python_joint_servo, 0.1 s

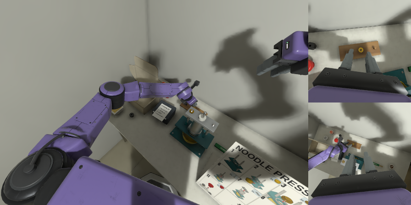R joints 160 47 53 107 90 90 16, 499 -199 485, 50 6 -86, 11 -99 0, 28. L joints 81 13 81 69 60 50 9, 643 -58 100, 43 -39 -82, -67 -75 1, 38. Torso joints 744. Base. Camera 121 24 693, 58 20 -79, 33 -94 0
right.servo_j([2.797, 0.812, 0.923, 1.863, 1.568, 1.570, 0.278])
right.gripper.move(0.028)
left.servo_j([1.412, 0.221, 1.415, 1.202, 1.043, 0.875, 0.162])
left.gripper.move(0.038)
torso.move(0.744)
base.move(0.000, 0.000, 0.000)

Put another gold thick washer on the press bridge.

right.servo_j([2.798, 0.812, 0.924, 1.863, 1.568, 1.570, 0.279])
left.servo_j([1.341, 0.100, 1.423, 1.008, 1.076, 0.804, 0.088])
